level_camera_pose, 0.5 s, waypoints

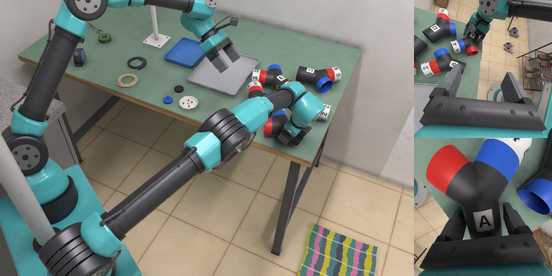R 289 1073 1029, -14 93 35, 70 -17 70, 74. L 65 840 1134, 60 65 -47, -49 -17 -86, 80. Camera 1109, -1 73 68, 100 1 0
R572768507486593535570483570074 L516710534560565453451483414080

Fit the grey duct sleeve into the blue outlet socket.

R572750499500591540570472565074 L516710534559565452451483415080
